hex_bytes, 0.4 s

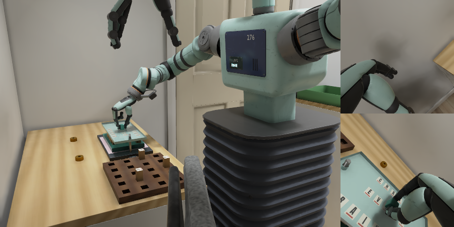R -184 293 940, -6 100 -3, -92 -7 -39, 4, tips 13 26 104, 13 48 105, 5 38 53. L -36 -5 426, 0 100 0, 92 0 40, 81, tips 13 10 103, 18 -89 104, 3 -90 105. Base. Camera 350, 0 25 97, 100 1 0

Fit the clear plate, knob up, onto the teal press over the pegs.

800800800800800800CA37FD72E80B7EF8F081680080681A800800800800800800000800800800800800800800800800800800800
